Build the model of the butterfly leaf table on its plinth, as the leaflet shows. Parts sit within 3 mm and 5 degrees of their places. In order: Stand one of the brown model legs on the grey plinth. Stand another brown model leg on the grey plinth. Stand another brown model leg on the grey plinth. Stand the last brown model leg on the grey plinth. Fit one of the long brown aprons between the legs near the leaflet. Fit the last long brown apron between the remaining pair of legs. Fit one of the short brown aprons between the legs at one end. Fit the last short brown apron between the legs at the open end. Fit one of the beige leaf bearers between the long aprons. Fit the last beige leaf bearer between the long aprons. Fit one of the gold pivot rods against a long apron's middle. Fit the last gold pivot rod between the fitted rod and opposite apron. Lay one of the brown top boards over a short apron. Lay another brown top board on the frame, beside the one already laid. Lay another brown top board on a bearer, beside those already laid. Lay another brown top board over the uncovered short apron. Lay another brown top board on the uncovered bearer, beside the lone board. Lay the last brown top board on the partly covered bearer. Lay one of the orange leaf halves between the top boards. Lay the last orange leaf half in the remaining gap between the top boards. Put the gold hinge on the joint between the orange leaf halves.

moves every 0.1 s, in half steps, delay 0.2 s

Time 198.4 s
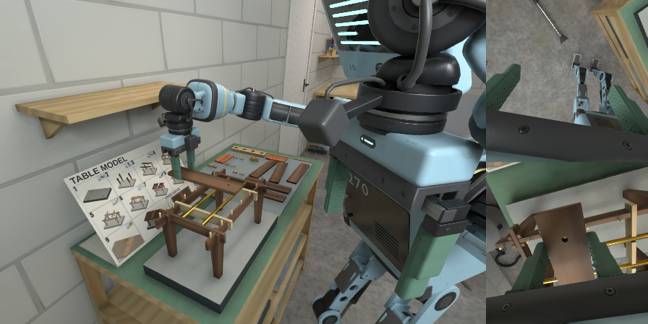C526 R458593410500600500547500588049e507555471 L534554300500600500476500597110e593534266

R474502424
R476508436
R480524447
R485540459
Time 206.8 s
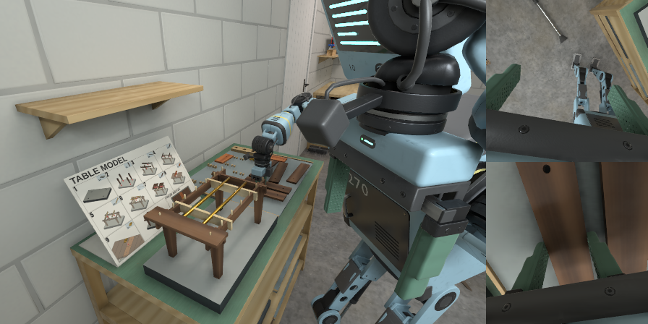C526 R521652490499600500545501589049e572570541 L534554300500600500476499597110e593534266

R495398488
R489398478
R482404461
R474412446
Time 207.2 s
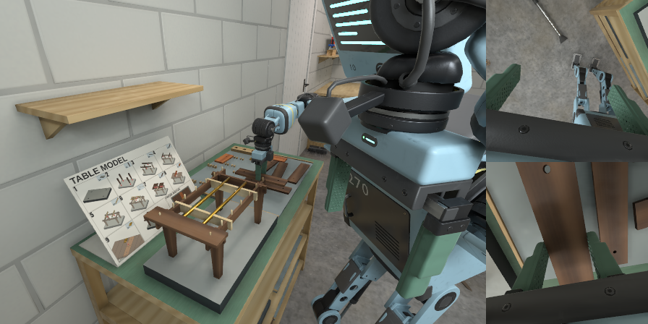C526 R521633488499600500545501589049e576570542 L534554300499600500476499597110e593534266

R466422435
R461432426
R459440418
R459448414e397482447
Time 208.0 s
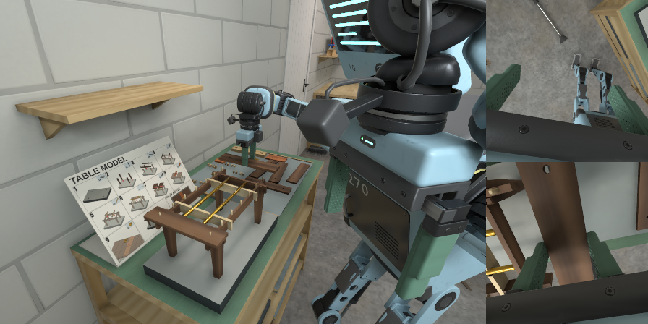C526 R505604457500600500545500589049e540566527 L534554300499600500476500597110e593534266

R453492404
R453496404
R453500404
R451500403e453488408
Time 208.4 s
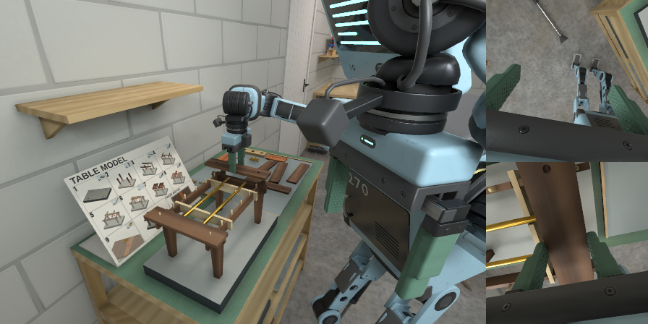C526 R494601434500600500545500589049e519562504 L534554300500600500476500597110e593534266

R451500403e460486407
R451498403
R453502404
R450500405
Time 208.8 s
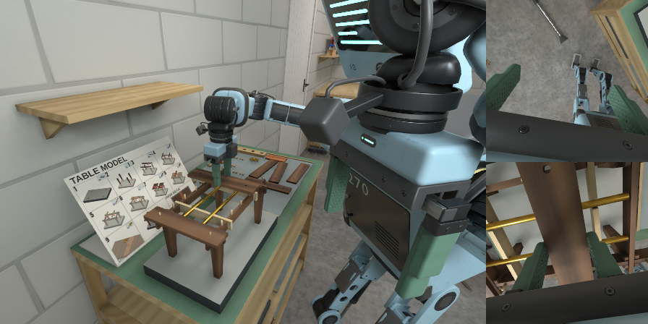C526 R483601412501600500545499589049e509560483 L534554300500600500476500597110e593534266

R452500406
R455502412
R466512435499498502500
R479522462
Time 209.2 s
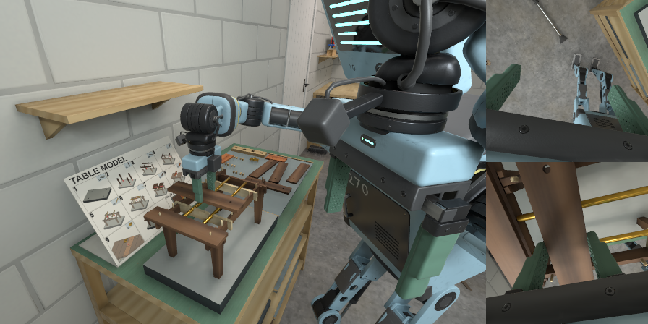C526 R475601394501600500545500589049e506559466 L534554300500600500476500597110e593534266

R489516486
R495504497
hold
hold
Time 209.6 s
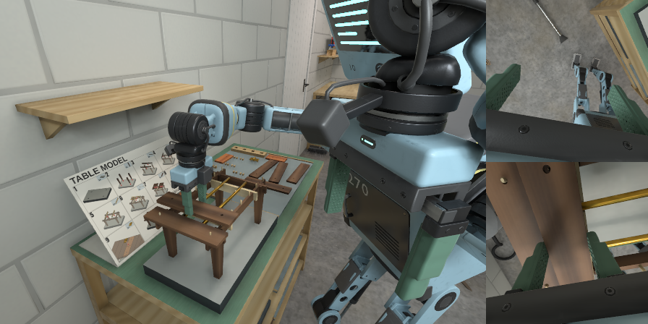C526 R470604387500600500544500590049e506560454 L534554300500600500476500597110e593534266

hold
R500502500500502500500
R500506500500504500500
R500510500
R502510501
R502510501
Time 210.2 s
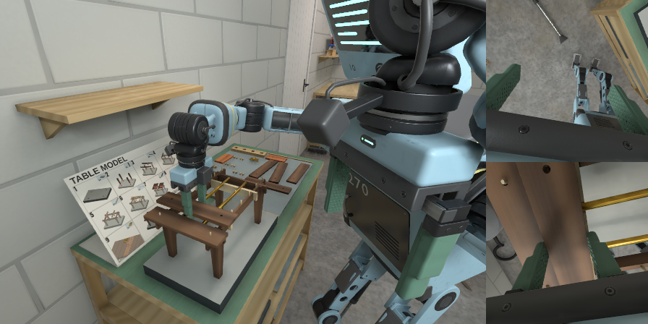C526 R470605387500600500545500589049e506561454 L534554300500600500476499597110e593534266

R499512502
R498510499
R497506496
R499502497
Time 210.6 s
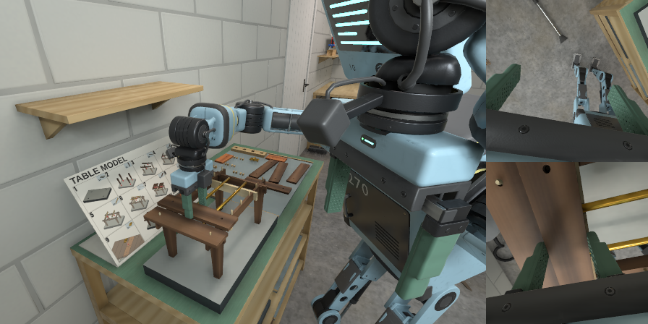C526 R471607387500600500545500589049e506562455 L534554300500600500476499597110e593534266

hold
hold
R500500500499500502513
hold
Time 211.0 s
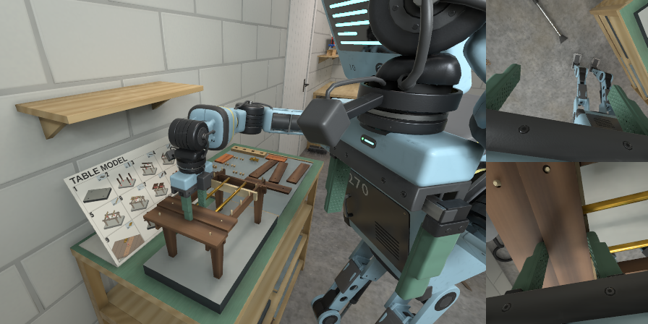C526 R470608386500600500545500589049e506562454 L534554300500600500476499597110e593534266

hold
hold
hold
R499484502
R502458505501500498500
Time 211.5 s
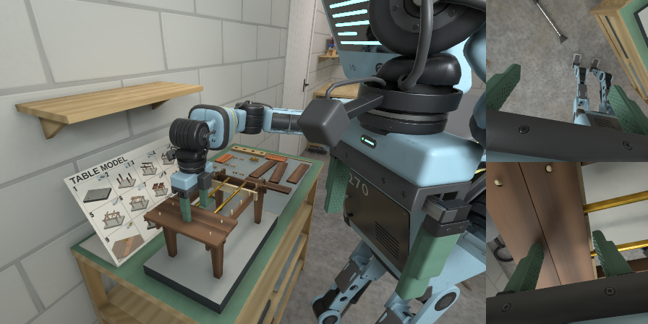C526 R470608386499600499545501589062e506562455 L534554300500600500476499597110e593534266

R514452530
R532468566
R539486594
R544494603500500500503
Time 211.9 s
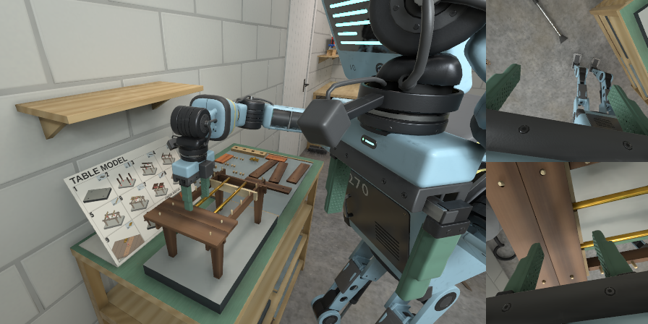C526 R472600391500600500545500589062e506559457 L534554300499600501476499597110e593534266

R546498602
R546500602
R546502602
R546502602
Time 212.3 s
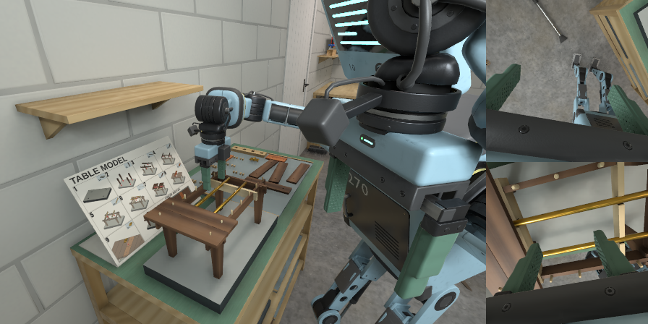C526 R483599415499600500545501589065e510560486 L534554300500600501476499597110e593534266

R546504602e551504598
R545506602
R545514602
R545522602
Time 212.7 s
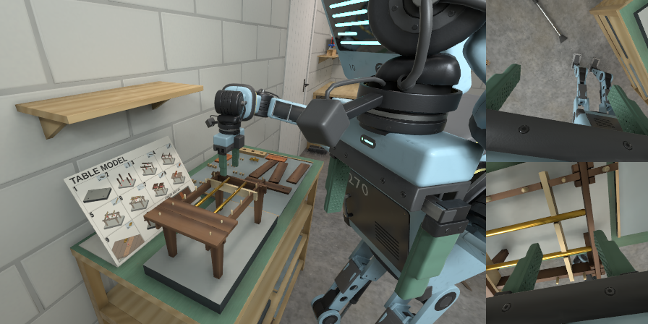C526 R493600438499600500545501589065e521561508 L534554300500600501476499597110e593534266

R544532599
R541538595
R541546591
R538554587
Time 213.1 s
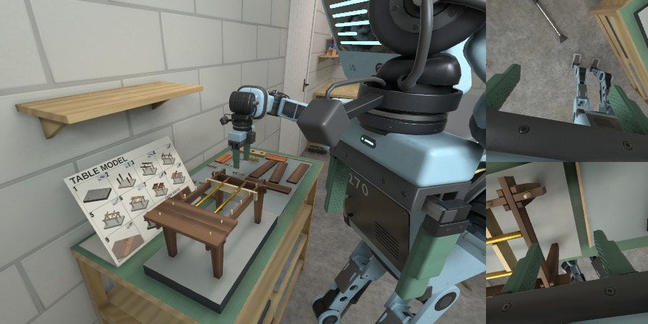C526 R501605456499600500545501589065e533565522 L534554300500600501476499597110e593534266

R536564584
R536570579
R535572576
R533574575500502500500
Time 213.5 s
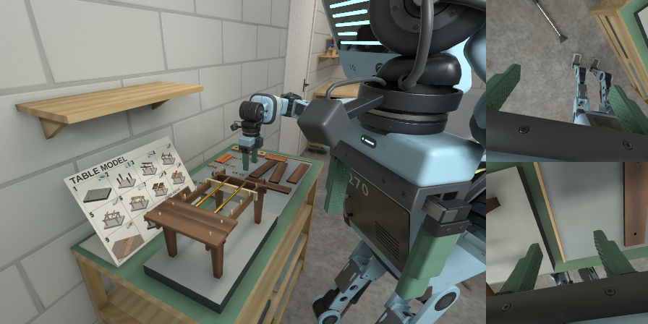C526 R509618475500600500545500589065e553569535 L534554300499600501476499597110e593534266

R531574575
R531574575500500500500e577498517
R533574575
R532574573
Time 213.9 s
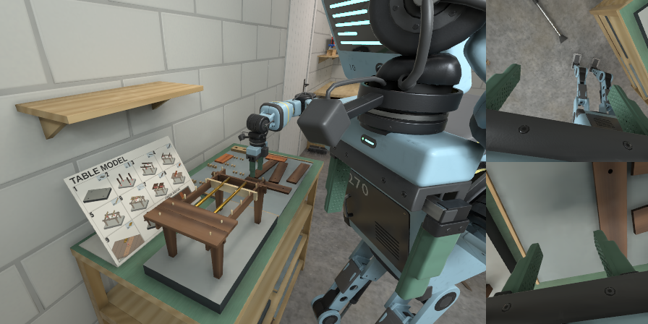C526 R517634492500600500546500589065e572569542 L534554300499600501476499597110e593534266

R530564565
R522546549
R512528529
R505512512
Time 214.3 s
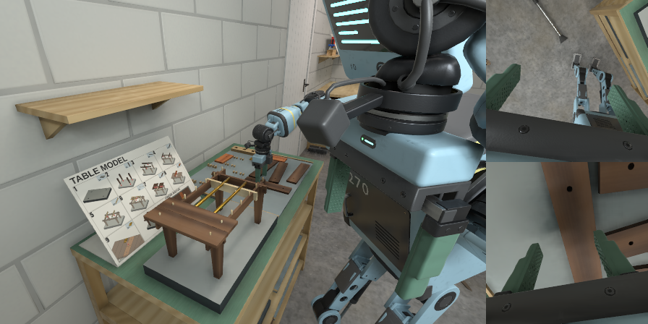C526 R523649506500600500546500589065e585568543 L534554300500600500476499597110e593534266

hold
hold
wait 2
R499510497
R499520497
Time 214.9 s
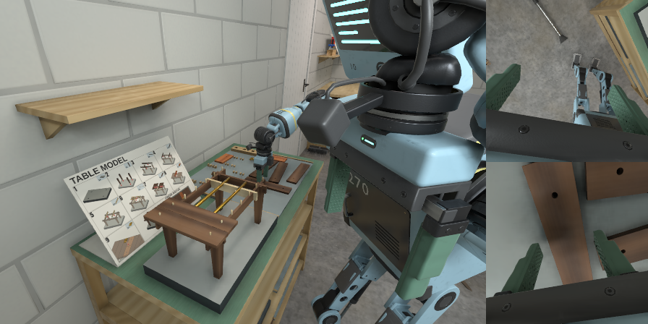C526 R524651509500600500546500589065e587567543 L534554300499600500476499597110e593534266

R500524500
R500520500
R498512499501500503500
hold
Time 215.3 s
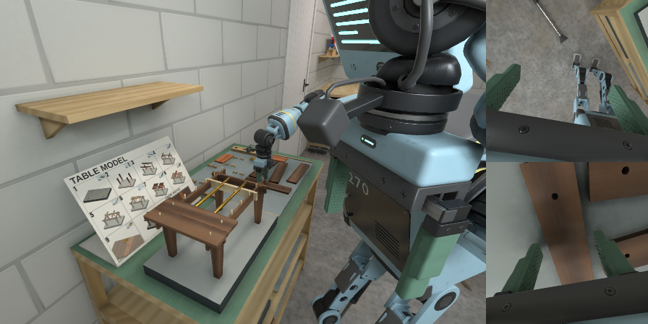C526 R524655509500600500546500589065e585568543 L534554300500600500476499597110e593534266

R500500500500500500500
R502500501500500500474
R500500500500500500500
hold
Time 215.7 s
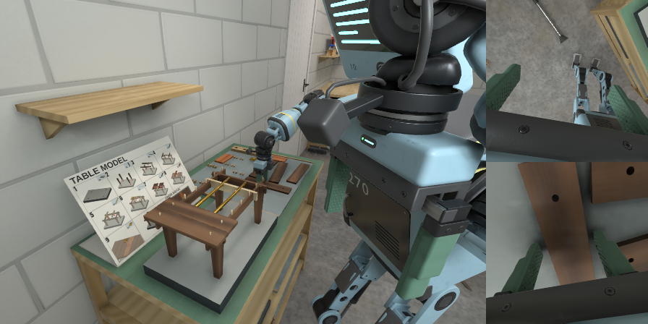C526 R524656509499600500546500589062e585568543 L534554300499600500476499597110e593534266

hold
hold
hold
R500480500
R499456497e518500500
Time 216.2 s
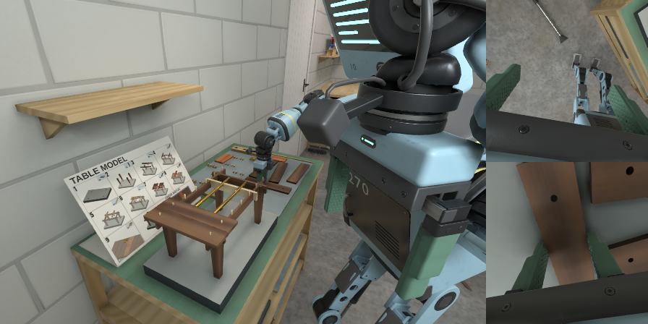C526 R524656509499600500546500589049e585568543 L534554300500600500476499597110e593534266

R491434482e513506500
R482420464
R474418446
R466420435
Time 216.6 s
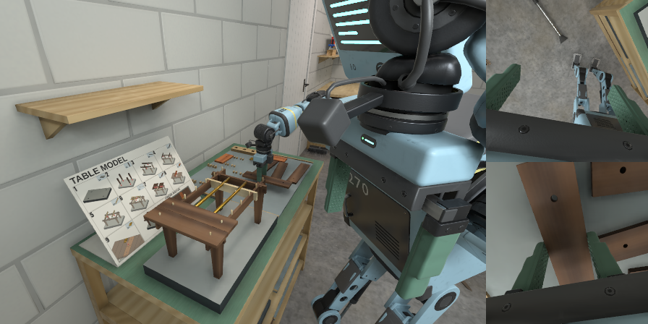C526 R523646506499600500546500589049e587568543 L534554300500600500476499597110e593534266

R464426430
R463426427
R465426428
R465426428
